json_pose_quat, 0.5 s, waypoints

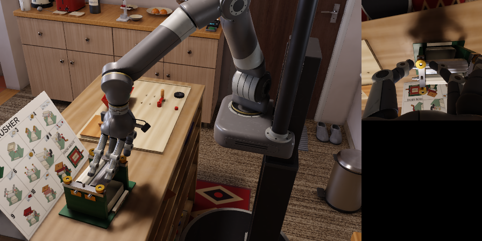R 429 367 145, 0 0 -100, 17 99 0, 38, tips 0 -32 176, 30 125 157, 0 29 178, -30 122 159. Base. Camera 37 1229 877, 19 -82 -53, -97 -25 4
{"arm": {"position": [0.429, 0.367, 0.145], "rotation": [0.000, 0.086, 0.996, 0.000], "gripper": 0.038, "thumb": [0.000, -0.032, 0.176], "index": [0.030, 0.125, 0.157], "middle": [0.000, 0.029, 0.178], "ring": [-0.030, 0.122, 0.159]}, "base": [0.000, 0.000, 0.000]}

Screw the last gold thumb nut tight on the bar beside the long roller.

{"arm": {"rotation": [0.000, 0.088, 0.996, 0.000], "gripper": 0.026, "thumb": [0.000, -0.026, 0.176], "index": [0.030, 0.125, 0.156], "middle": [0.000, 0.023, 0.178], "ring": [-0.030, 0.124, 0.157]}}
